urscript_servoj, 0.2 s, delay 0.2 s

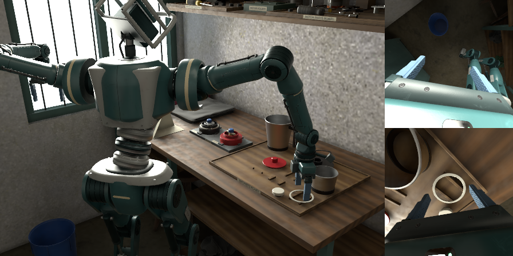R joints 42 122 -112 102 -61 26 32, 35 -610 47, 0 0 -100, -97 -25 0, 95. L joints 56 131 -56 129 111 -82 13, 196 476 285, -1 0 -100, 17 -99 0, 110. Torso joints 398. Base. Camera -1211 -536 779, 90 23 -38, 24 -97 -3
servoj([0.7338, 2.1352, -1.9516, 1.7875, -1.0732, 0.4550, 0.5542]) # right
rq_move(36) # right
servoj([0.9781, 2.2842, -0.9760, 2.2571, 1.9353, -1.4345, 0.2326]) # left
rq_move(0) # left
set_torso([0.398])
set_base([0.000, 0.000, 0.0000])

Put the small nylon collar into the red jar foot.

servoj([0.7372, 2.1072, -1.9754, 1.7731, -1.0720, 0.4298, 0.5565]) # right
set_base([0.000, 0.000, -0.0001])
